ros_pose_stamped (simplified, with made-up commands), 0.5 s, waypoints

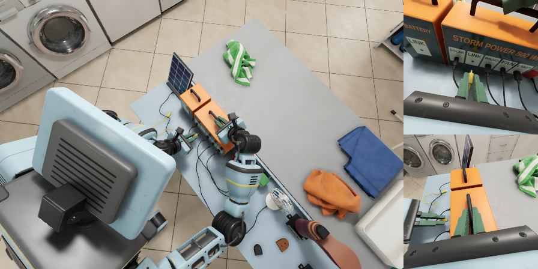R 667 -31 805, 18 76 -63, 98 -13 12, 10. L 562 17 702, 78 -11 -62, -14 -99 0, 10. Base. Camera 371 -185 1685, 22 18 -96, 69 -72 2
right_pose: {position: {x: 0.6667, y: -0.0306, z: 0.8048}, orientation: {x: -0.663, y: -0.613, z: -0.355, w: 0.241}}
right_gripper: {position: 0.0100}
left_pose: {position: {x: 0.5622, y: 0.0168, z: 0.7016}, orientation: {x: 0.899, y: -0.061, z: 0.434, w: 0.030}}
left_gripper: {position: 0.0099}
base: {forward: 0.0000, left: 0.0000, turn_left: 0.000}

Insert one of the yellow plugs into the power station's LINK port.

right_pose: {position: {x: 0.6668, y: -0.0309, z: 0.7940}, orientation: {x: -0.667, y: -0.615, z: -0.346, w: 0.240}}
right_gripper: {position: 0.0003}
left_pose: {position: {x: 0.5862, y: 0.0145, z: 0.7025}, orientation: {x: 0.901, y: -0.060, z: 0.428, w: 0.030}}
left_gripper: {position: 0.0000}
